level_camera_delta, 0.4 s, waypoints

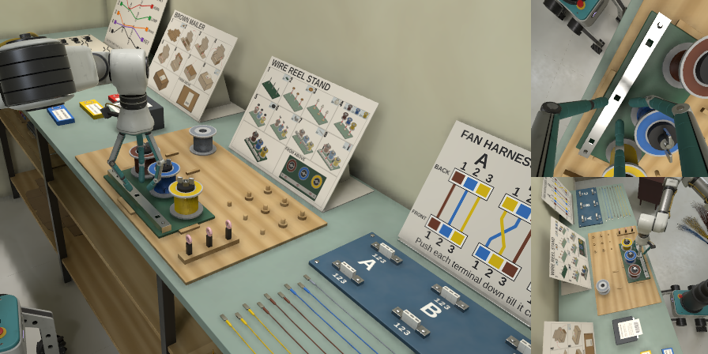R -270 681 1112, 1 100 -2, 81 0 59, 37, tips 0 -27 199, 21 12 199, -20 12 199. Base. Camera 747, 2 50 86, 100 -5 0

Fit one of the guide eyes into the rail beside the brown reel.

R550460420500500500480t500513498i488493497m512493497 B500500500
